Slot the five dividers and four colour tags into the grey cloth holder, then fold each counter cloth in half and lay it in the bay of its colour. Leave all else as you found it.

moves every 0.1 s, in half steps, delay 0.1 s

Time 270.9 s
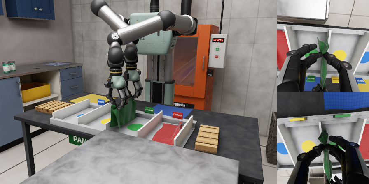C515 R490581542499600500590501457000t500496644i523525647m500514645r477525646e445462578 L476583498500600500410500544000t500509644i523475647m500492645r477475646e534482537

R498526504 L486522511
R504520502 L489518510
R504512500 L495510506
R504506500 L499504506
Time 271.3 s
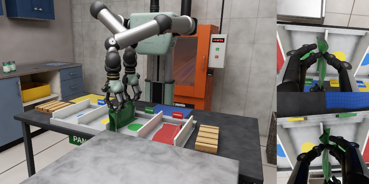C515 R489586542499600500590501457000t500496644i523525647m500514645r477525646e445466577 L473588499500600500410500544000t500509644i523475647m500492645r477475646e530486539

hold
hold
hold
L501498503
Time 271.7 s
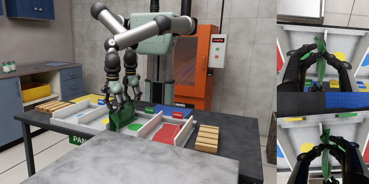C515 R489587542499600500590501457000t500496644i523525647m500514645r477525646e445467576 L472588499500600500410500544000t500509644i523475647m500492645r477475646e530487540

hold
hold
hold
R501498503
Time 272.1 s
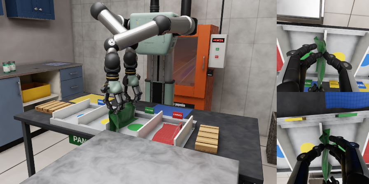C515 R489587542499600500590501457000t500496644i523525647m500514645r477525646e445467576 L472589499500600500410500544000t500509644i523475647m500492645r477475646e529487540

hold
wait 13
R501494503 L503496504
R499488502 L503492504
R498482504 L503488504
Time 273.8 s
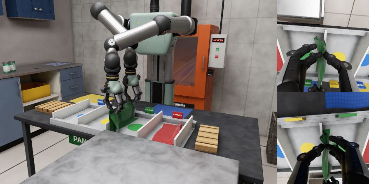C515 R489587542499600500590501457000t500496644i523525647m500514645r477525646e445466576 L472588499500600500410500544000t500509644i523475647m500492645r477475646e529487540

R498478504 L502486505
R498476504 L500484504
R498476504 L501484503
R499480502e503484504 L503486504
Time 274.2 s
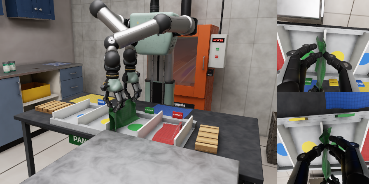C515 R489583542499600500590501457000t500496644i523525647m500514645r477525646e444464578 L472586500500600500410500544000t500509644i523475647m500492645r477475646e530485539

R499486502 L503490504
R501492503
hold
hold
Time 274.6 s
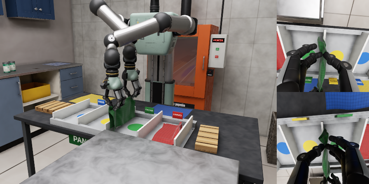C515 R488580542499600500590501457000t500496644i523525647m500514645r477525646e444461578 L472584500500600500410500544000t500509644i523475647m500492645r477475646e530484539

hold
hold
hold
hold
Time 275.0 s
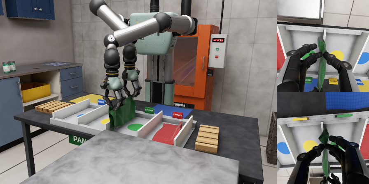C515 R488580542499600500590501457000t500496644i523525647m500514645r477525646e444461578 L472584500500600500410500544000t500509644i523475647m500492645r477475646e530484539

hold
hold
hold
hold
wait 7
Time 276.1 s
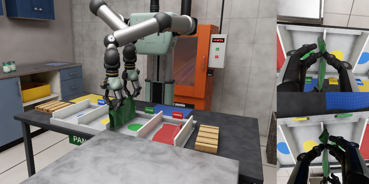C515 R488580542499600500590501457000t500496644i523525647m500514645r477525646e444461578 L472584500500600500410500544000t500509644i523475647m500492645r477475646e530484539

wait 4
R508500497 L509502500
R514504494 L517504497
R519506493 L520506496
R519506493 L520506496
R519506493 L520508496
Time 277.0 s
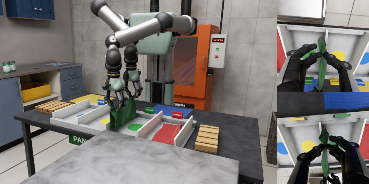C515 R491581541499600500590501457000t500496644i523525647m500514645r477525646e446462577 L474585499500600500410500544000t500509644i523475647m500492645r477475646e532484538

R520506494 L520508494
R520508494 L521508493
R520508492 L519508493
R519510493 L516508494
